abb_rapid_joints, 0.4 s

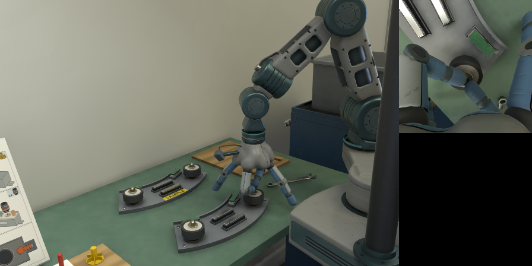R joints 41 -101 12 130 0 37 117, 335 144 39, 0 0 -100, 53 -85 0, 5, tips 0 -12 127, 108 0 150, 0 12 127, -108 0 150. Torso joints 566. Camera -448 787 582, 80 -49 -34, -53 -85 -4
MoveAbsJ [41.2,-100.7,12.5,130.1,0.3,37.4,117.3], vmax, fine, tool0;
g_MoveTo 4.6;
Set_thumb [0.0,-12.0,127.1];
Set_index [108.4,0.0,150.0];
Set_middle [0.0,11.6,127.0];
Set_ring [-108.5,0.0,150.1];
Set_torso [566.0];

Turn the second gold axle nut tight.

MoveAbsJ [45.8,-104.7,14.8,127.0,0.3,38.2,133.3], vmax, fine, tool0;
g_MoveTo 0.0;
Set_thumb [0.0,-4.6,120.3];
Set_index [105.1,0.0,151.7];
Set_middle [0.0,0.2,116.2];
Set_ring [-106.0,0.0,151.7];
